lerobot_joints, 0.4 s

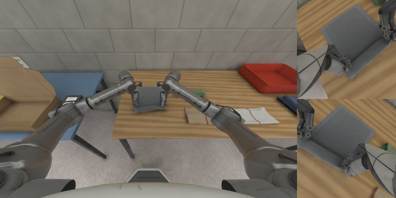R joints 45 30 -45 98 56 -96 57, 592 -101 52, -57 9 -82, 82 10 -56, 0, tips 17 41 135, 26 56 136, 7 58 134, -11 49 129. L joints 48 33 -51 98 60 -91 60, 592 90 52, -57 -10 -82, -82 11 56, 0, tips 19 -52 132, 29 -55 136, 6 -52 132, -11 -52 130. Torso joints 748. Base. Head 0 49. Camera 135 0 644, 66 0 -75, 0 -100 0
{"right_j1.pos": 44.5, "right_j2.pos": 30.4, "right_j3.pos": -44.8, "right_j4.pos": 98.3, "right_j5.pos": 56.3, "right_j6.pos": -96.2, "right_j7.pos": 56.7, "right_grip.pos": 0, "right_thumb_x.pos": 16.9, "right_thumb_y.pos": 41.1, "right_thumb_z.pos": 135.4, "right_index_x.pos": 26.4, "right_index_y.pos": 56.3, "right_index_z.pos": 136.4, "right_middle_x.pos": 7.2, "right_middle_y.pos": 58.3, "right_middle_z.pos": 134.0, "right_ring_x.pos": -11.1, "right_ring_y.pos": 48.7, "right_ring_z.pos": 129.2, "left_j1.pos": 48.2, "left_j2.pos": 33.0, "left_j3.pos": -51.1, "left_j4.pos": 98.5, "left_j5.pos": 60.3, "left_j6.pos": -91.1, "left_j7.pos": 60.1, "left_grip.pos": 0, "left_thumb_x.pos": 19.0, "left_thumb_y.pos": -52.2, "left_thumb_z.pos": 131.5, "left_index_x.pos": 28.6, "left_index_y.pos": -55.3, "left_index_z.pos": 135.6, "left_middle_x.pos": 5.8, "left_middle_y.pos": -51.6, "left_middle_z.pos": 132.4, "left_ring_x.pos": -11.4, "left_ring_y.pos": -52.0, "left_ring_z.pos": 130.2, "t1.pos": 747.7, "forward.pos": 0.0, "left.pos": 0.0, "turn_left.pos": 0.0, "pan.pos": 0.1, "tilt.pos": 48.6}

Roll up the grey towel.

{"right_j1.pos": 49.4, "right_j2.pos": 27.4, "right_j3.pos": -44.1, "right_j4.pos": 86.7, "right_j5.pos": 65.3, "right_j6.pos": -100.6, "right_j7.pos": 51.6, "right_grip.pos": 0, "right_thumb_x.pos": 21.9, "right_thumb_y.pos": 80.3, "right_thumb_z.pos": 116.3, "right_index_x.pos": 19.3, "right_index_y.pos": 32.7, "right_index_z.pos": 125.5, "right_middle_x.pos": 5.9, "right_middle_y.pos": 50.5, "right_middle_z.pos": 130.5, "right_ring_x.pos": -11.1, "right_ring_y.pos": 48.8, "right_ring_z.pos": 129.2, "left_j1.pos": 52.9, "left_j2.pos": 29.6, "left_j3.pos": -50.5, "left_j4.pos": 86.5, "left_j5.pos": 69.9, "left_j6.pos": -95.8, "left_j7.pos": 54.0, "left_grip.pos": 0, "left_thumb_x.pos": 18.1, "left_thumb_y.pos": -46.8, "left_thumb_z.pos": 132.5, "left_index_x.pos": 25.7, "left_index_y.pos": -54.1, "left_index_z.pos": 135.2, "left_middle_x.pos": 5.9, "left_middle_y.pos": -56.4, "left_middle_z.pos": 135.3, "left_ring_x.pos": -11.4, "left_ring_y.pos": -54.2, "left_ring_z.pos": 130.7, "t1.pos": 747.6, "forward.pos": -0.2, "left.pos": 0.0, "turn_left.pos": 0.0, "pan.pos": 0.0, "tilt.pos": 48.6}
